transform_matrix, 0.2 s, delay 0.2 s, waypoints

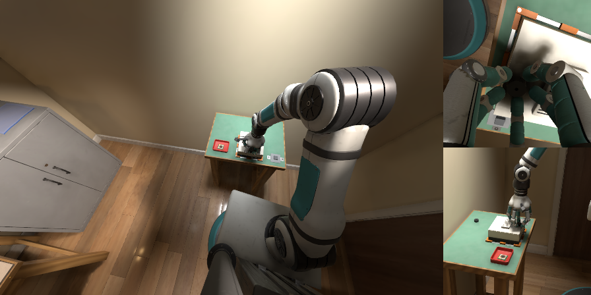R 473 178 84, 0 0 -100, 89 -46 0, 32, tips 0 -24 146, 23 -7 146, 14 19 146, -14 19 147, -23 -8 146. Camera 6 209 834, 48 16 -86, 31 -95 0
matrix: 0.465 0.885 0.002 0.473 0.885 -0.465 0.002 0.178 0.002 0.001 -1.000 0.084; gripper: 0.032; thumb: 0.000 -0.024 0.146; index: 0.023 -0.007 0.146; middle: 0.014 0.019 0.146; ring: -0.014 0.019 0.147; little: -0.023 -0.008 0.146

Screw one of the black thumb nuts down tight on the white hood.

matrix: -0.373 0.928 -0.001 0.473 0.928 0.373 0.001 0.178 0.001 -0.001 -1.000 0.084; index: 0.023 -0.008 0.146; ring: -0.013 0.019 0.147; little: -0.023 -0.007 0.146
